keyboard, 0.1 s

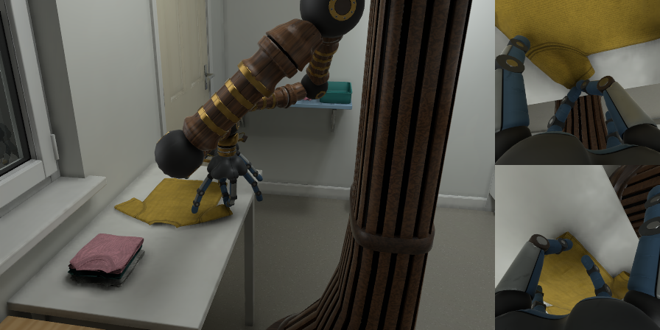R -98 681 1503, 0 100 0, -10 0 -100, 31, tips 0 -27 178, 141 0 162, 0 24 178, -140 0 162. L -70 679 1309, 0 100 0, -37 0 93, 0, tips 0 10 176, 116 0 177, -1 -4 172, -115 0 177. Base. Camera 1521, 0 38 92, 100 1 0

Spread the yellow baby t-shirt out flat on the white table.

R> w1 q3 z3
